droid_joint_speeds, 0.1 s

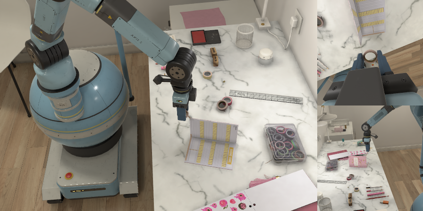R joints -40 30 22 102 -14 51 -7, 519 529 185, -1 0 -100, 96 -27 -1, 39. Camera 1386 479 1146, -69 -3 -73, 4 100 -8

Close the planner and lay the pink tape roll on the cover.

[0.09, 0.17, -0.05, -0.08, -0.05, -0.09, -0.12, 0.62]
